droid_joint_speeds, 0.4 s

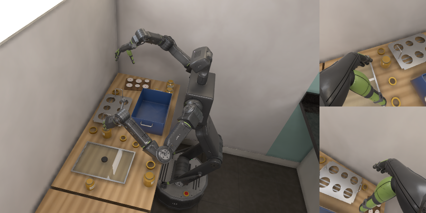R joints 117 18 -75 74 -103 98 -126, 547 -55 454, 0 0 -100, 100 0 0, 96, tips 15 -12 123, 21 106 124, 4 106 125, -13 107 122, -28 104 102. L joints 50 66 -23 100 86 -87 38, 475 334 256, -16 -46 -88, -98 -4 19, 96, tips 15 12 123, 21 -106 124, 4 -106 125, -13 -107 122, -28 -104 102. Torso joints 468. Base. Camera 101 1281 1348, 10 -73 -68, -97 -21 9

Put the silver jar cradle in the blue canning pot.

[0.00, 0.00, 0.00, 0.00, 0.00, 0.00, 0.01, 0.00, 0.000, 0.000, 0.000, 0.000, 0.000, 0.000, 0.000, 0.000, 0.000, 0.000, 0.000, 0.000, 0.000, 0.000, 0.000, 0.58, -0.60, -0.91, -0.10, -0.47, 0.01, 0.49, 0.00, 0.000, 0.000, 0.000, 0.000, 0.000, 0.000, 0.000, 0.000, 0.000, 0.000, 0.000, 0.000, 0.000, 0.000, 0.000, 0.000, 0.000, 0.000, 0.000]
